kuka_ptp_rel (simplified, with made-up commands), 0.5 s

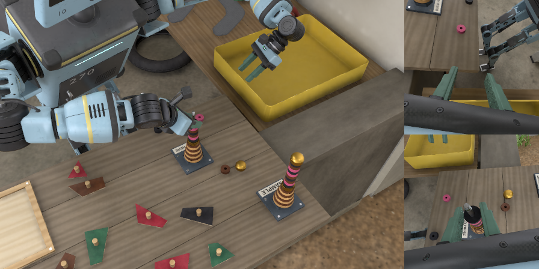R joints 140 21 -104 90 -47 44 -37, 532 68 190, 0 71 -71, 100 0 1, 28. L joints 142 73 -117 87 140 -92 80, 443 389 116, -27 -65 -71, -93 37 1, 48. Torso joints 357. Base. Camera 1081 -412 1033, -46 43 -78, 67 74 1

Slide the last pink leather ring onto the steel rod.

R: PTP_REL {A1 0.18, A2 0.89, A3 0.25, A4 0.41, A5 0.25, A6 0.62, A7 -0.11}
R: GRIP(41.3)
L: PTP_REL {A1 -0.11, A2 0.07, A3 0.15, A4 1.22, A5 -0.06, A6 0.86, A7 0.79}
L: GRIP(41.6)
